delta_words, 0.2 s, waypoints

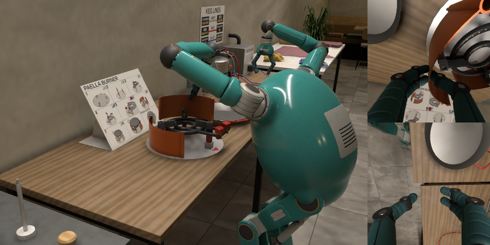R 432 413 1948, -4 100 1, -90 -4 42, 45, tips 0 -32 146, 12 31 146, -12 31 147. L 44 475 1649, -35 94 4, -15 -1 -99, 0, tips 0 7 144, 12 -6 146, -12 -6 145. Base. Camera 650, 0 34 94, 100 -1 0

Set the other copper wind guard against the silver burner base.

R right 0 open 1t500500500i500500500m500501500 L right 1 down 15 near 2 cw 1t500472482i500524487m500521488
